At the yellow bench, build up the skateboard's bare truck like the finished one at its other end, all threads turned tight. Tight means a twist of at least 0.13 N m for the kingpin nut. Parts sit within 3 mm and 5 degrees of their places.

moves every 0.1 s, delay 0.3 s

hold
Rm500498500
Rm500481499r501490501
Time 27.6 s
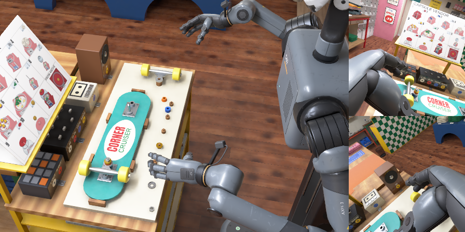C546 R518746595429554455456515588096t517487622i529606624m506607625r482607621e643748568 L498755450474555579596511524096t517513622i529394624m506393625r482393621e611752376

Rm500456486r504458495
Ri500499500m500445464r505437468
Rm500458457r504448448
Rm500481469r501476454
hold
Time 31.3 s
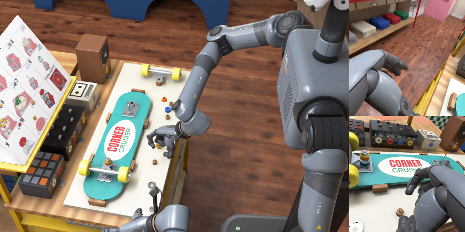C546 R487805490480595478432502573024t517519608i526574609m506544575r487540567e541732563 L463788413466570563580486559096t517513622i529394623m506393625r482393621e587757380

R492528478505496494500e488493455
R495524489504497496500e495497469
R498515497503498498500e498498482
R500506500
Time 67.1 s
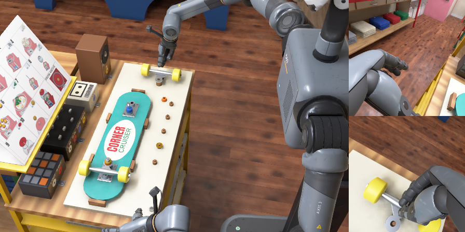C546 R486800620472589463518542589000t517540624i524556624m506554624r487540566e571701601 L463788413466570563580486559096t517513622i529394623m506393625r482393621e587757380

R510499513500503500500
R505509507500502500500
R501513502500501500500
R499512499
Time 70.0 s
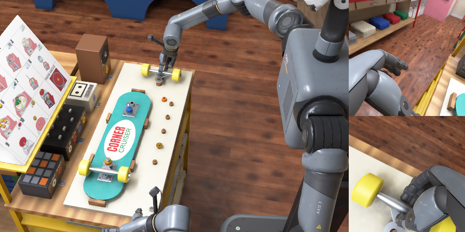C546 R488813621470589465522542588020t517529624i525565625m506565624r487540566e567709598 L463788413466570563580486559096t517513622i529394623m506393625r482393621e587757380

Rt502517495i499493498m500493497r500501499
Rt504531488i499487495m500488494r500500497
Rt505538483i499482493m500484492
Rt505535483m500483491r500500497
Rt505535483i498481492m500482491r500500497
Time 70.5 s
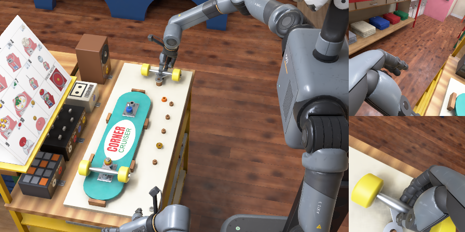C546 R488813621470589465522542588016t517530623i525562625m506562625r487540566e567709598 L463788413466570563580486559096t517513622i529394623m506393625r482393621e587757380

Rr500500497
Rt505535484r500500497
hold
Rr500501497
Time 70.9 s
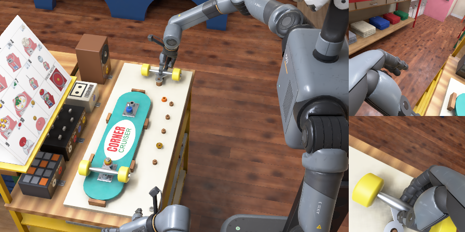C546 R488813621470589465522542588013t517533623i525562625m506562624r487540562e567709598 L463788413466570563580486559096t517513622i529394623m506393625r482393621e587757380

R500497500
R500494500
R500488500r500501499
R500482499
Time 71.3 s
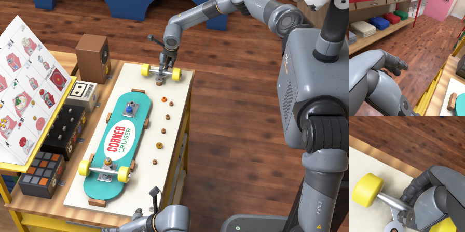C546 R488813621470589465522542588013t516533623i525562625m506562624r487541559e567709598 L463788413466570563580486559096t517513622i529394623m506393625r482393621e587757380

R499476497
R498474494
R493476483
R488480469
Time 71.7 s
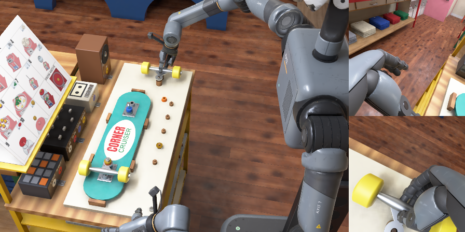C546 R488808621470589465522542588013t516533623i525562625m506562624r487542557e569705600 L463788413466570563580486559096t517513622i529394623m506393625r482393621e587757380

R482484459500499500500
R481489456500498500500
R481492455
R482493456500499500500
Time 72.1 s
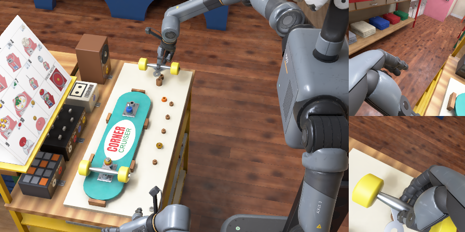C546 R484799612470589465522542588013t516533623i525562625m506562624r487542557e568700600 L463788413466570563580486559096t517513622i529394623m506393625r482393621e587757380

R482493456500499500500
R482493455500498500500e479500488
R482495457e477502486
R484498461e479505486
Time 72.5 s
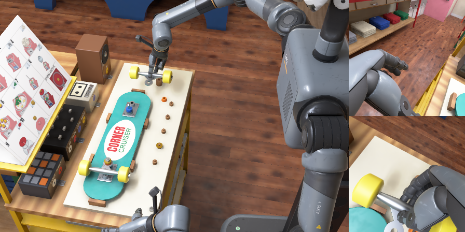C546 R476796595471589464520542588013t516533623i525562625m506562624r487542557e563700597 L463788413466570563580486559096t517513622i529394623m506393625r482393621e587757380

R488502469e482507487
R491504477500499500500e486505489
R495503488
R499500496
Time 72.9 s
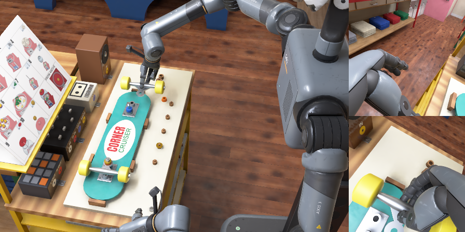C546 R468795576471589464519542589013t516533623i525562625m506562624r487542557e554702592 L463788413466570563580486559096t517513622i529394623m506393625r482393621e587757380

hold
hold
R494500500499501501500
R487501500
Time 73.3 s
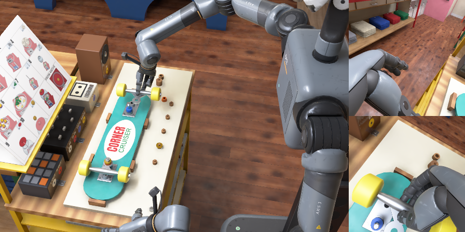C546 R466796570472589464518542589013t516533623i525562625m506562624r487542557e550703589 L463788413466570563580486559096t517513622i529394623m506393625r482393621e587757380

R485502499499501502500
R486502499499501503500
R490502500499501502500t507534484i498480492r500501499
R494502500
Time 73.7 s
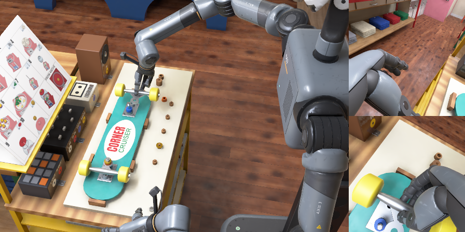C546 R463797570471588463519543588013t516533623i525562625m506562624r487542557e549704587 L463788413466570563580486559096t517513622i529394623m506393625r482393621e587757380

R497502500
R499502500
R501501500
R501501500
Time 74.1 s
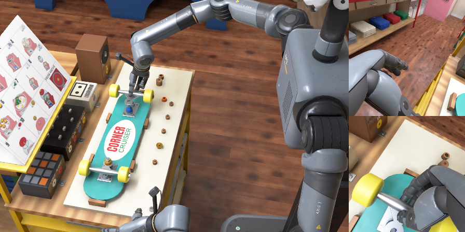C546 R458799570468587462519545587013t517532623i525562625m506562624r486543556e546707584 L463788413466570563580486559096t517513622i529394623m506393625r482393621e587757380

R501501500
R501502500
hold
hold
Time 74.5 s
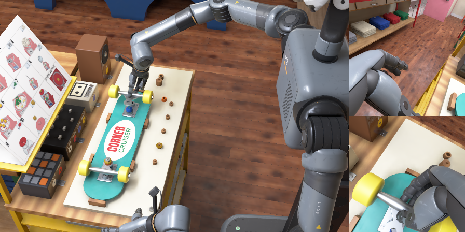C546 R458800570468587462519545587013t517532623i525562625m506562624r486543556e546708584 L463788413466570563580486559096t517513622i529394623m506393625r482393621e587757380

hold
R500497500
R500494500t504534484
R500492500
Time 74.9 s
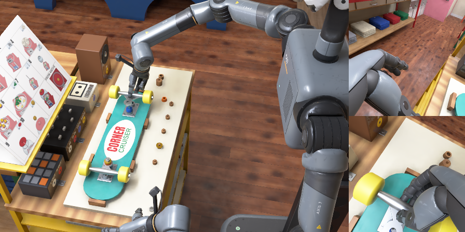C546 R458800570468587462519545587013t518532623i525563625m506561624r486543556e546708584 L463788413466570563580486559096t517513622i529394623m506393625r482393621e587757380

R500490500
R501488500
R502488500
R506493500
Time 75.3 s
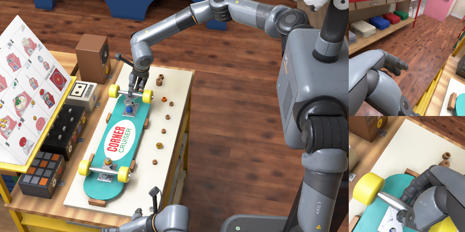C546 R458798570468587462519545587013t518532623i525563625m506561624r486543556e546707585 L463788413466570563580486559096t517513622i529394623m506393625r482393621e587757380

R512499499
R515503498
R515503499
R514502499
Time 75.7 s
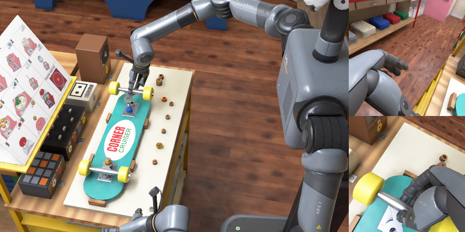C546 R459795570468587462519545587013t518532623i525563625m506561624r486543556e547705586 L463788413466570563580486559096t517513622i529394623m506393625r482393621e587757380

R512502499
R507501498
hold
hold
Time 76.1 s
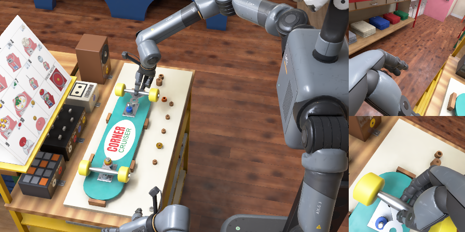C546 R465797569468587462519545588013t518532623i525563625m506561624r486543556e551704589 L463788413466570563580486559096t517513622i529394623m506393625r482393621e587757380

R494499501500499500500t503534484
R487499501501498501500
R484499501501497502500
R484500501502497502500
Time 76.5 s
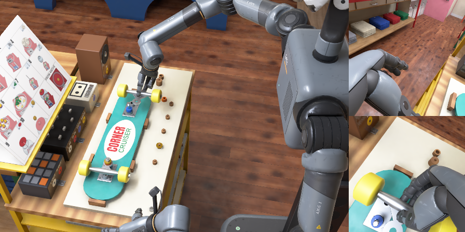C546 R467797569468587462519545588013t518532623i525563625m506561624r486543556e551703590 L463788413466570563580486559096t517513622i529394623m506393625r482393621e587757380

R488502501
R492502501
R497502501
R499501500
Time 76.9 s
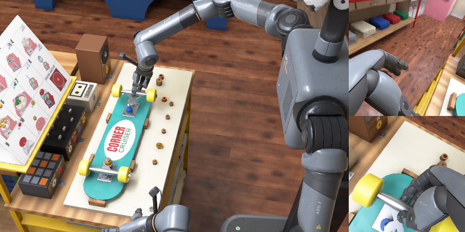C546 R460798570468587463515543589013t516533623i525562625m506562624r486543556e548705587 L463788413466570563580486559096t517513622i529394623m506393625r482393621e587757380

R501501499
R501501499
R501501500
R501501500
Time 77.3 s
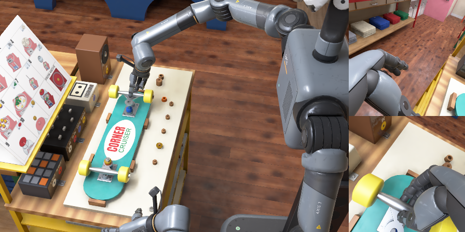C546 R458799570468587463514543589013t516533623i525562625m506562624r486543556e546707585 L463788413466570563580486559096t517513622i529394623m506393625r482393621e587757380

hold
hold
R500499500
hold
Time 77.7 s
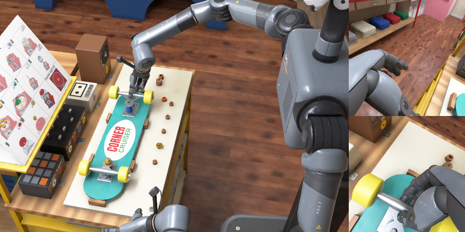C546 R458800570468587463514543589013t516533623i525562625m506562624r486543556e546707585 L463788413466570563580486559096t517513622i529394623m506393625r482393621e587757380

hold
R501502500499501499500t505533486
R500506500499503499500t505531486m500483491
R500508500499503499500
R500508500t505531487i499482492m500484492
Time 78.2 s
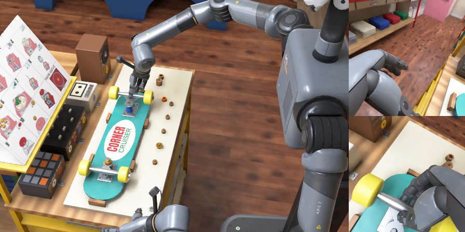C546 R458801570468587463514543589013t516533623i525562625m506562624r486543556e546708585 L463788413466570563580486559096t517513622i529394623m506393625r482393621e587757380

R501507500t505530487
R501506500t504530488i499483493
R500505501m500485492
R500504500
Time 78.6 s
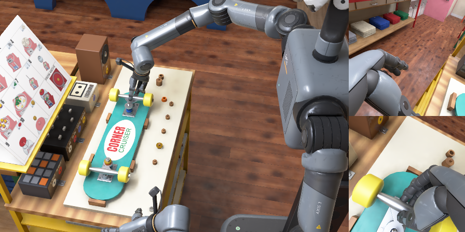C546 R458804570468587463518544588013t516532623i525562625m506562624r486543556e545710583 L463788413466570563580486559096t517513622i529394623m506393625r482393621e587757380

hold
hold
Rt503523492i499487495m500489495
R501498501500500500500t501508498i500496499m500496499
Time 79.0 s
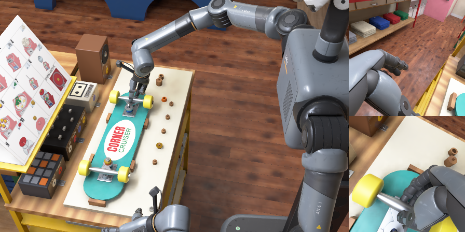C546 R458807570468587463518544588013t516532623i525562624m506561624r486543556e545712582 L463788413466570563580486559096t517513622i529394623m506393625r482393621e587757380

R504489505t500499500i500501500m500501500
R508479509t500499500i500501500m500501500
R510471512t500499500i500502500m500501499
R511472512t500495500i500505500m500505500r500499503
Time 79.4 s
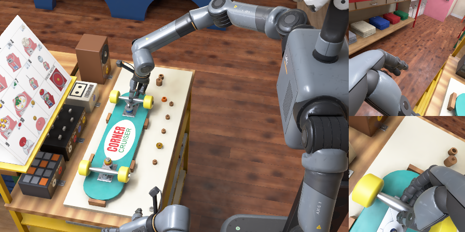C546 R458806570468587462518544588015t516531624i525562624m506562624r486543556e545712582 L463788413466570563580486559096t517513622i529394623m506393625r482393621e587757380

R507482508t500491500i501509500m500509500r500499505
Ri501507500r500499505
Rr500499505
Rt500499500r500499505
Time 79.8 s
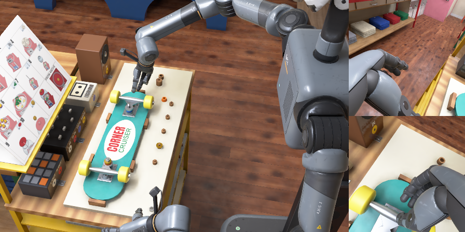C546 R462795575467587463518544588021t516528624i525566624m506565624r487542558e550705589 L464788413466570563580486559096t517513622i529394623m506393625r482393621e587757380

hold
Rt500496501i500505502m500496498
Rt500486502i501516503m500484488r500500501
Rt500474500i502526500m500476472
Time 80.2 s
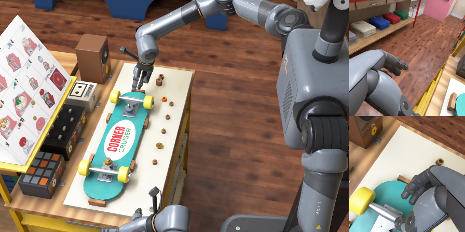C546 R462795575468587463518544588033t516522623i526572624m506572624r487541565e551704589 L463788413466570563580486559096t517513622i529394623m506393625r482393621e587757380

Rt501471497i503526497m500478458r500500501
Rt501478497i502518497m500488468
hold
R500499500t500496499m500499494
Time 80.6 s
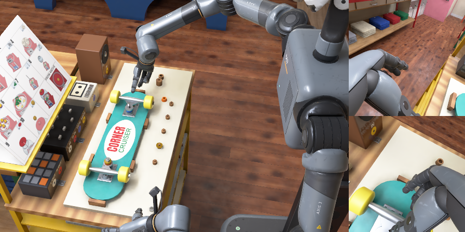C546 R462795575468587463518544588057t516499624i528597626m506547595r487541566e551704589 L463788413466570563580486559096t517513622i529394623m506393625r482393621e587757380

Rm500500495
R501500500t500506502i500497501
R507501501501500501500t500511502i499492501
R513501504503500502500t500511501i499489500
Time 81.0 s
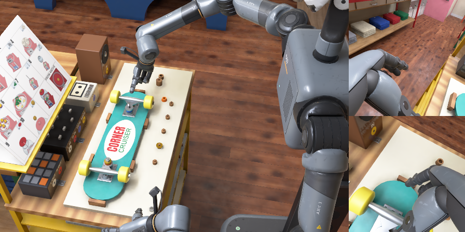C546 R462795575468587463518544588070t517487622i529604624m506543577r487541566e551704589 L463788413466570563580486559096t517513622i529394623m506393625r482393621e587757380

R520501506505499503500t500512500i499490499
R525502506506498504500t500510499
R529502507507498504500t500511500i500494499
R530502507508499504500t500513500i499490500
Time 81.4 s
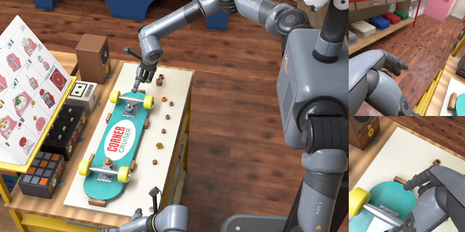C546 R466795576466587465516542589053t517498624i528592627m506543575r487541566e553703591 L463788413466570563580486559096t517513622i529394623m506393625r482393621e587757380

R531503507509499505500t500513500i499487500
R531503508509498505500t500510500i499488500
R530504508508498505500t499500500i500497500
R530507507509498505500t500510498i499489498m500500498r500500498
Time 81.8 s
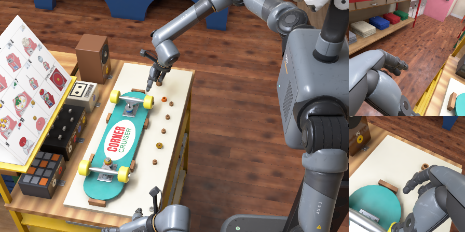C546 R480797580460588476511531595031t517515624i527581625m506543575r487541566e563697597 L463788413466570563580486559096t517513622i529394623m506393625r482393621e587757380

R526510506509499505500t500499500i500497500m500501500r500499500
R521513506509499505500t500502500m500500501
R515519504506499503500t500508499i499492499m500500499r500499500e497507499
R510522502503499502500t500501500i500501500m500500501r500500501
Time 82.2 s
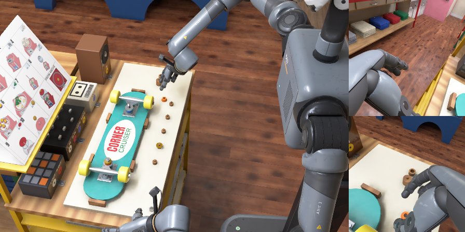C546 R492799584454588486507519598018t517522623i526570624m506544574r487541565e569696600 L464788413466570563580486559096t517513622i529394623m506393625r482393621e587757380

R504523502502500501500
R501521501m500500501
R498516500501500500500i500502501
R498512500
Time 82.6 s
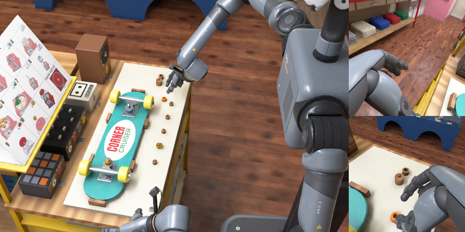C546 R497807585451587491505513599015t517525623i525568624m506544574r487540566e568699600 L463788413466570563580486559096t517513622i529394623m506393625r482393621e587757380

R499506500
R500502500
hold
hold
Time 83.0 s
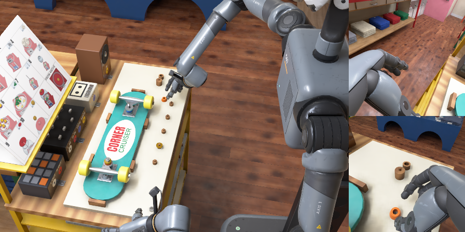C546 R496814585451587492505512599020t517522623i526572625m506544575r487540567e565704598 L463788413466570563580486559096t517513622i529394623m506393625r482393621e587757380

R496505500
R492510499
R493512499
R495511499
R497508500
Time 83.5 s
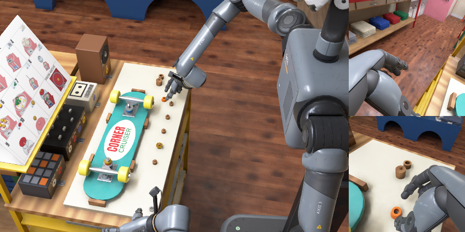C546 R495815585451587492505512599020t517522623i526572625m506544575r487540567e564705598 L464788413466570563580486559096t517513622i529394623m506393625r482393621e587757380

R498506500
R499503500
hold
Rt500502500i500496499
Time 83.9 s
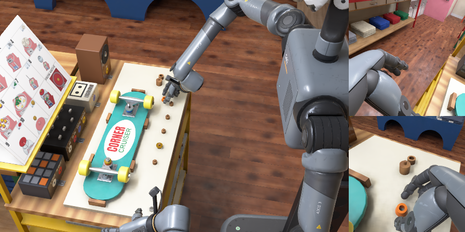C546 R493820585451587492505512599020t517522623i526572625m506544575r487540567e561709595 L463788413466570563580486559096t517513622i529394623m506393625r482393621e587757380

Rt500505500i500494499
hold
Rt500504500i500496500
Rt500503500i500497500
Rt500503500i500497500
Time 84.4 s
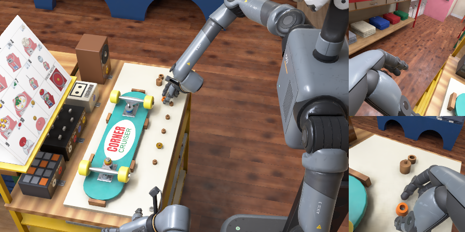C546 R493820585451587492505511599016t517523623i526569625m506544575r487540567e561710595 L463788413466570563580486559096t517513622i529394623m506393625r482393621e587757380

Rt500503500i500497500
Rt500503500i500497500
Rt500503500i500497500
Rt500499500i500501500
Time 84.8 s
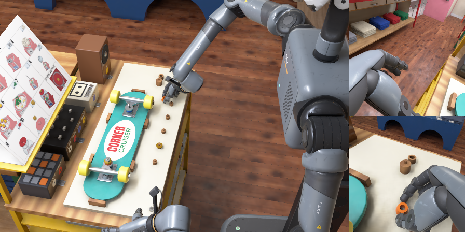C546 R493820585451587492505512599009t517528623i525564624m506544575r487540567e561710595 L463788413466570563580486559096t517513622i529394623m506393625r482393621e587757380

Rt500503499i500497499m500500499r500500499
Rt501507498i500494498m500500497r500500497
hold
Rm500500497r500500497
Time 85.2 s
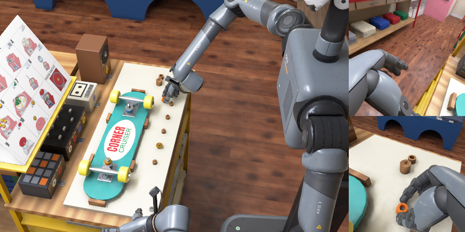C546 R493820585451587492505511599007t517530624i525563625m506544575r487540567e561710595 L463788413466570563580486559096t517513622i529394623m506393625r482393621e587757380

Ri500494499m500500497r500500497
Rm500500497r500500497
Rm500500497r500500497
R500499500t501507499i500493498m500500497r500500497
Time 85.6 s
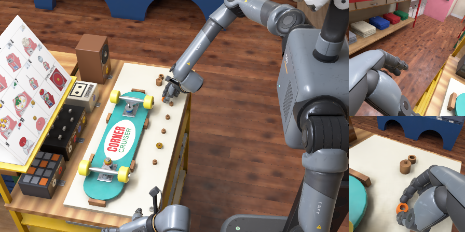C546 R493820585451587492505511599005t517531623i525562624m506544572r487540564e561710595 L463788413466570563580486559096t517513622i529394623m506393625r482393621e587757380

R500495500
R500489500m500500497r500501498
R500480500
R499471499
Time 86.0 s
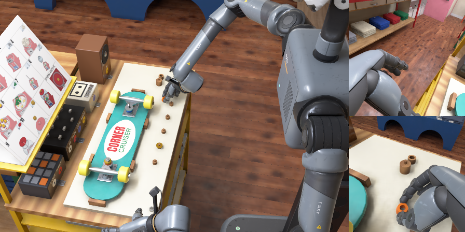C546 R493820585451587492505511599005t517531623i525561625m506544567r487540559e561709596 L463788413466570563580486559096t517513622i529394623m506393625r482393621e587757380

R493462495i499492497m500501498r500501499
R487457492500498500500
R485467491500491500500
R486481492500485500500t501508498i499494498r500501499
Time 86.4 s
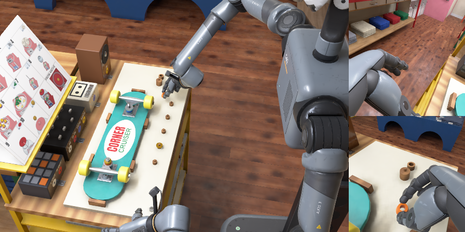C546 R493812585451587492505511599005t516531623i525561625m506544565r487541558e564704597 L463788413466570563580486559096t517513622i529394623m506393625r482393621e587757380

R485490492500482500500
R483492491500481500500
R480494489500480500500
R479496489500481501500e495494497
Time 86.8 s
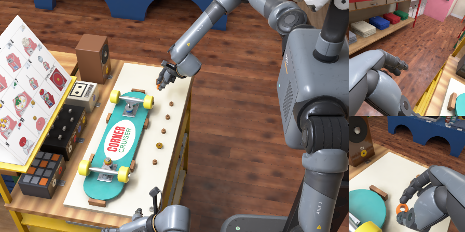C546 R487798581452587487493511599005t516531624i525561624m506545564r487542557e566696599 L463788413466570563580486559096t517513622i529394623m506393625r482393621e587757380

R479498488500481501500e494497497
R479499488500481500500e492499496
R481500489500481500500
R481499490499482500500
